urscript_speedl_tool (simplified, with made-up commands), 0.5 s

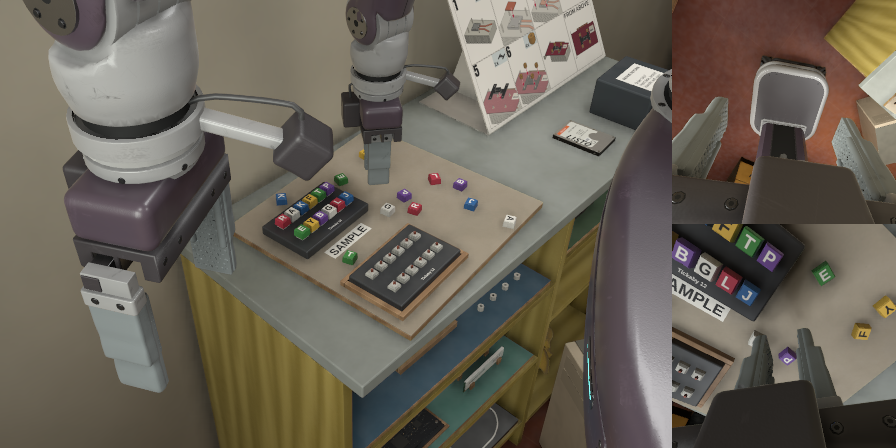R 44 622 843, 0 100 0, -10 0 100, 24. L -106 357 337, 0 100 0, 30 0 96, 94. Camera 686, -1 65 76, 100 2 0

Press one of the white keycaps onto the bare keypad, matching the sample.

right: speedl(in_tool([-0.011, -0.040, 0.002, 0.00, 0.00, -1.39]), a=5)
right: rq_move(189)
left: speedl(in_tool([0.000, 0.000, 0.000, 0.00, 0.00, 0.00]), a=5)
left: rq_move(0)
